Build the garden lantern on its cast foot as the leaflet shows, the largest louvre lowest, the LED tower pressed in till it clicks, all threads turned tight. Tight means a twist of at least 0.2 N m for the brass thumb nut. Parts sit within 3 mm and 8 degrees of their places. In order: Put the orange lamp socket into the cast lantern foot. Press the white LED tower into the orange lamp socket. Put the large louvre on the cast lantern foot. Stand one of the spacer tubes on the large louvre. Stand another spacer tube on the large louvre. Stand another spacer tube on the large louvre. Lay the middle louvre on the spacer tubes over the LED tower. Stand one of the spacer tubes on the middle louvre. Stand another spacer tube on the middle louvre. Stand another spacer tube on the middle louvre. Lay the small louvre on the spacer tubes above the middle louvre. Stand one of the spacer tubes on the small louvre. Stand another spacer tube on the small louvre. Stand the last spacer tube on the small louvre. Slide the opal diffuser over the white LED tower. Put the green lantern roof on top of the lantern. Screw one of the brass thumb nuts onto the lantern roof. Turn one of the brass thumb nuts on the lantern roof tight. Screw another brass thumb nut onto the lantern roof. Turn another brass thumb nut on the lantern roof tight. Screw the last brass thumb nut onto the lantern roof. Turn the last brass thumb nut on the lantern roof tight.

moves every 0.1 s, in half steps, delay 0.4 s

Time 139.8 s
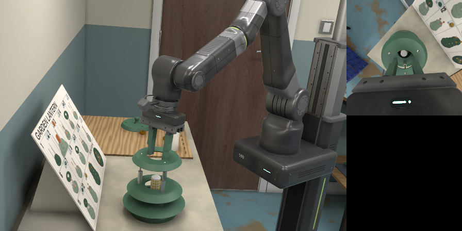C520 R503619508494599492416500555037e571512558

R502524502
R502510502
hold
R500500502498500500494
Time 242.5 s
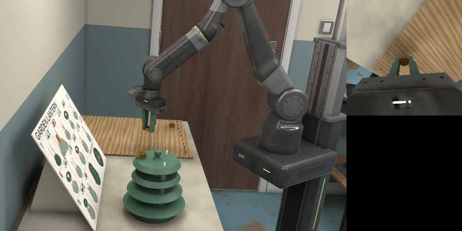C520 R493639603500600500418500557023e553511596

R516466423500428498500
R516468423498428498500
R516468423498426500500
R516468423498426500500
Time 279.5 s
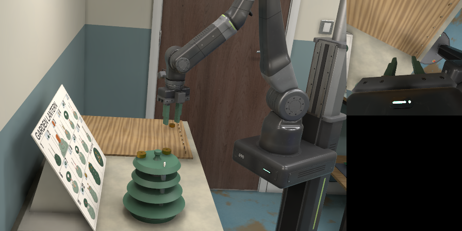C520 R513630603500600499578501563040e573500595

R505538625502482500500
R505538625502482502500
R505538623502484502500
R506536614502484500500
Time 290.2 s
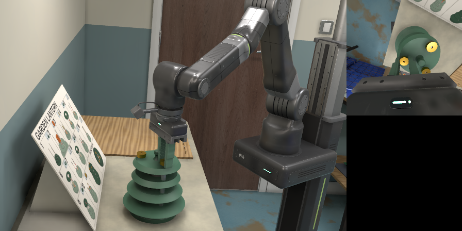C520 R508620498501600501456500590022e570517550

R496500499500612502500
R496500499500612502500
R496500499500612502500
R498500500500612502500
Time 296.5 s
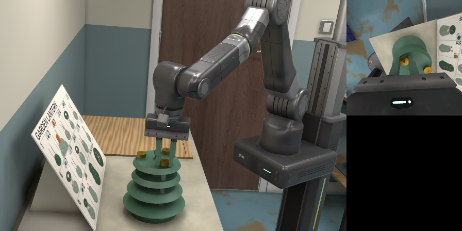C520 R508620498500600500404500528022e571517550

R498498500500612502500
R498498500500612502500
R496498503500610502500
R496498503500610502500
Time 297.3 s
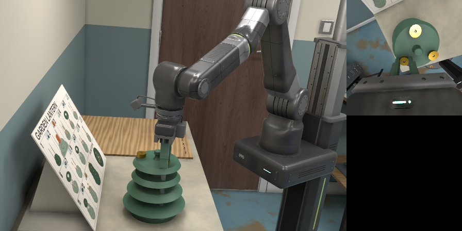C520 R508620498500600500528500596022e571517550

R499498504500612502510
R499498504500612500509
R499498504500596500500
R499498504500518500500
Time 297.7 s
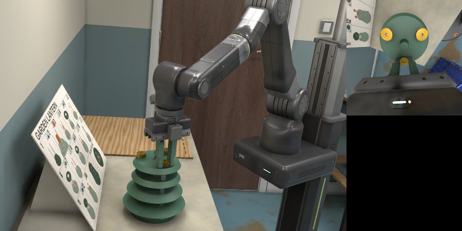C520 R508620498500600500590500544022e571517550

R499498504500436500500
R500498502500396500500
R502498502500388502500
R502498502500388502500
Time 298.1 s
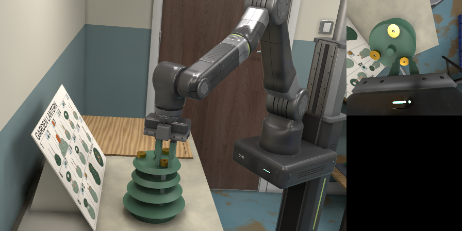C520 R508620498500600499594500466022e571516550

R502498502500388500500
R500500502500388500500
R500500502500390500500
R502498502500390500500
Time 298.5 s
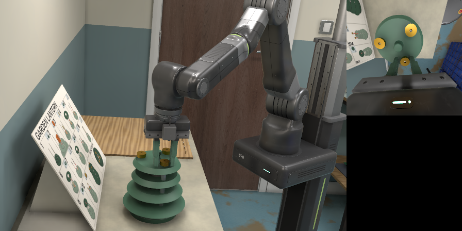C520 R508620498500600500596500529031e570516550

R502498502500388500500
R502498502500388500500
R500498502500390500500
R500498502500390500500
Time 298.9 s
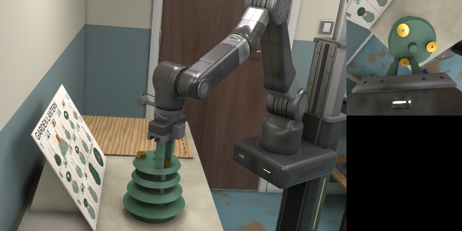C520 R508620498500600500543500590031e571516550

R501498504500388500500
R500498502500388500500
R500498502500390500500
R502500502500390500500
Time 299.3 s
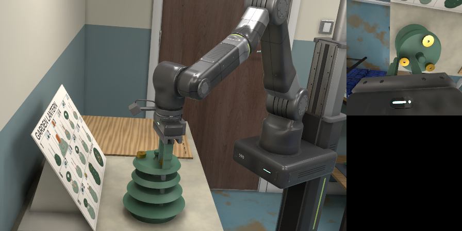C520 R508620498500600500462500592031e571516550

R502500502500388500500
R502498502500388500500
R500498502500388500500
R500498502500388500500
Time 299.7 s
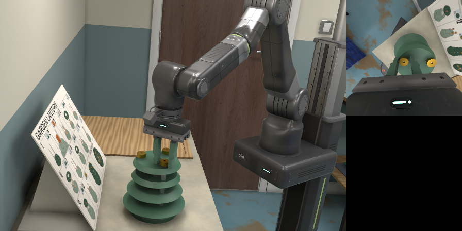C520 R508620498500600500406500533031e570517550

R500498502500390500500
R500498502498390500500
R502498502498388500500
R502498502500388500500
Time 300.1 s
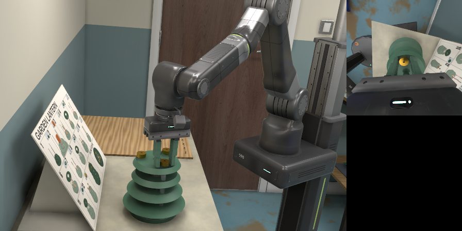C520 R508620498500600500412500452031e570517550

R500498502500390500500
R500500502500390500500
R500500502498396500469
R502498502498436500500
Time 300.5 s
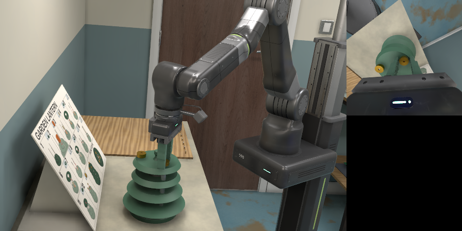C520 R508620498500600500477500403031e570517550

hold
R500498502500500500500
hold
hold
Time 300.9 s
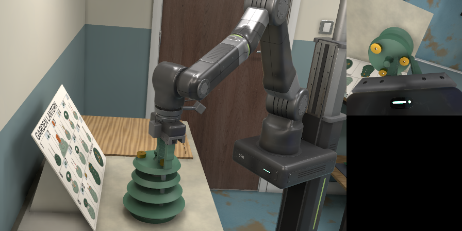C520 R508620498500600500555500417031e570517550

hold
hold
R500500502500546500500
R500500502500592500500
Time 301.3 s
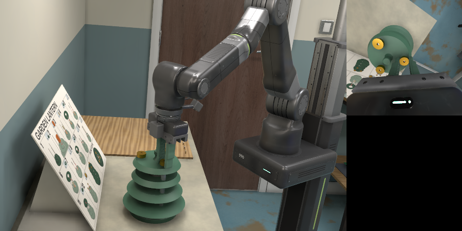C520 R508620498500600500562500422023e570517550

R500500502500610500500
R500498502500612500500
R500498502500612500500
R500498502500610502500
R500498502500610502500
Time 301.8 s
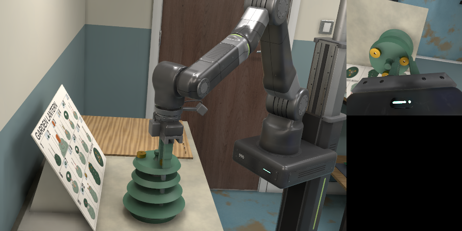C520 R508620498500600500523500403023e570517550

R500498502500612500500
R500498500500612500500
R500498500500610500500
R500498500500610500500
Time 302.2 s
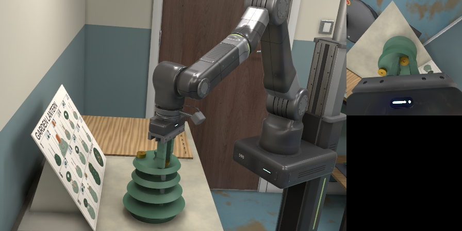C520 R508620498500600500443500418023e571516550

R500498500500612500500
R500498500500612500500
R498498500500612500500
R498498500500612502500
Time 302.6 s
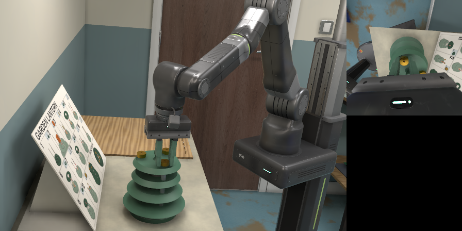C520 R508620498500600500401500487022e571517550

R498498500500610502500
R498498500500610502500
R498498500500612502500
R498498500500612502500
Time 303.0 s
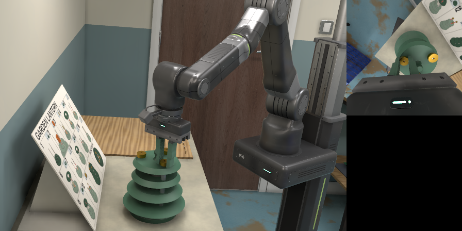C520 R508620498501600500424500566022e570517550

R498498502500610502500
R496498503500610502500
R496498503500612502500
R498498502500612502500
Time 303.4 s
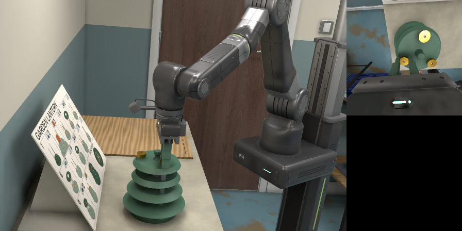C520 R508620498501600500498500600022e570517550

R498498502500612502500
R498498502500612502500
R499498504500610502510
R499498504500610502509
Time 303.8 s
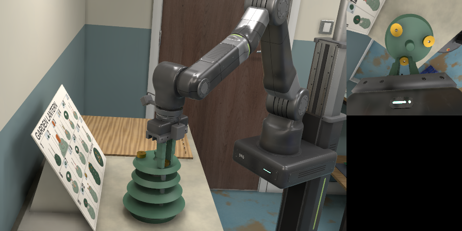C520 R508620498501600500573500569022e570517550

R499498504502596500500
R499498504502518500500
R501498504500436502500
R502498502498396502500
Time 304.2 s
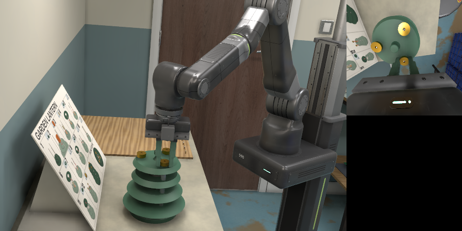C520 R508620498500600500600500492022e571516550

R502498502500388500500
R500498502500388500500
R500498502500390500500
R502498502500390500500
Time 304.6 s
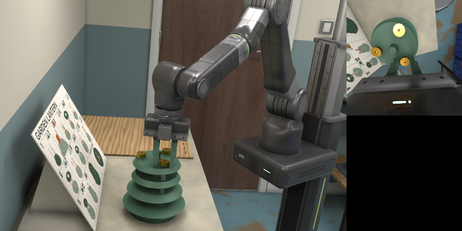C520 R508620498500600500600500497031e570517550

R502500502500388500500
R500500502500388500500
R500498502500388500500
R500498502500390500500
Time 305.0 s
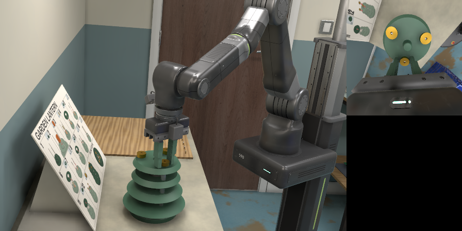C520 R508620498500600500569500572031e571516550

R502498502500390500500
R500498502500388500500
R500498502500388500500
R500498502500390500500
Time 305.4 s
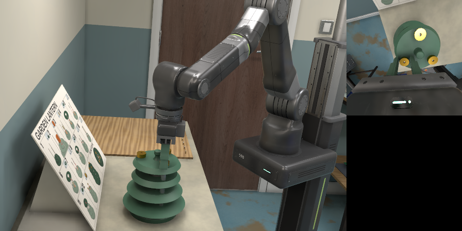C520 R508620498500600500482500598031e571516550

R502498502500390500500
R502498502500388500500
R502500502500388500500
R500500502500388500500
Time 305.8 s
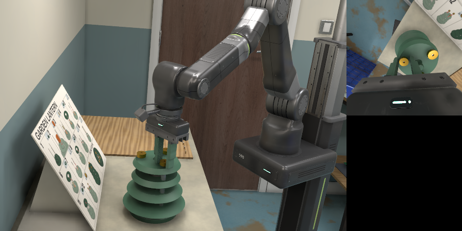C520 R508620498500600500421500561031e571516550

R500498502500390500500
R500498502500390500500
R500498502500388500500
R502498502500388500500
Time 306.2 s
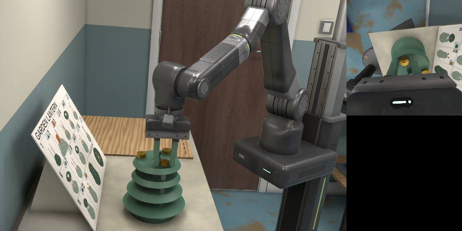C520 R508620498500600500402500482031e570517550

R502498502498390500500
R500498502498390500500
R501498504500388500500
R500498502500388500500
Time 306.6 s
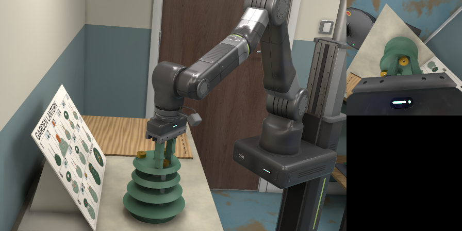C520 R508620498500600500448501415031e570517550

R502500502500396500469
R502500502500438500500
hold
R500498502
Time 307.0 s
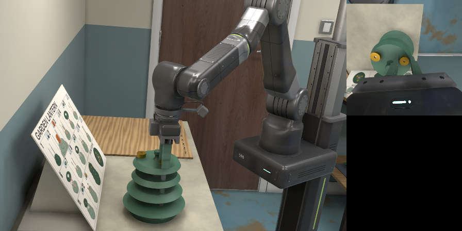C520 R508620498500600500528500404031e570517550

hold
hold
hold
hold
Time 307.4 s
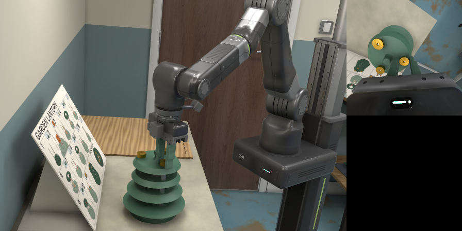C520 R508620498500600501562500421024e570517550

R500498502498546500500
R500498502498592500500
R501498504500610500500
R500498502500610500500
R500498502500610500500
R500498502500612500500
